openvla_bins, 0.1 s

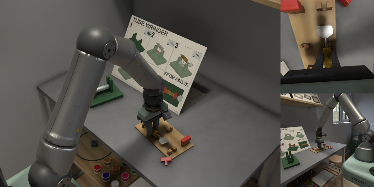R 47 143 1315, 0 78 63, -80 38 -47, 21. Camera 1823, 0 -78 -63

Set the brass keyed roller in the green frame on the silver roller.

128 119 121 128 128 128 0
